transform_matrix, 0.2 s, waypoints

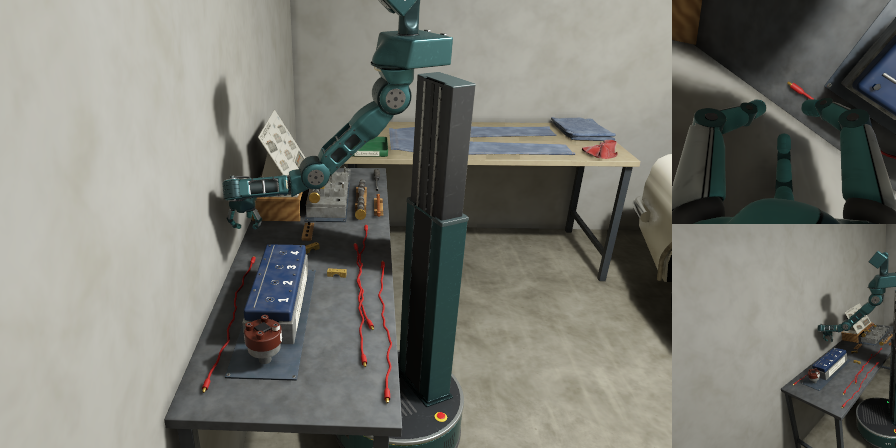R 497 -268 186, -17 -33 -93, 43 82 -38, 49, tips 0 -33 152, 28 16 153, -28 16 153. Base. Camera 930 1513 1069, -36 -82 -44, -91 41 -1
matrix: -0.887 0.430 -0.171 0.497 0.462 0.821 -0.334 -0.268 -0.003 -0.376 -0.927 0.186; gripper: 0.049; thumb: 0.000 -0.033 0.152; index: 0.028 0.016 0.153; middle: -0.028 0.016 0.153
base: 0.000 0.000 0.000

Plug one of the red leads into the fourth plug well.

matrix: -0.887 0.428 -0.174 0.499 0.462 0.821 -0.334 -0.268 -0.001 -0.377 -0.926 0.166; gripper: 0.050; index: 0.028 0.017 0.153; middle: -0.029 0.017 0.153
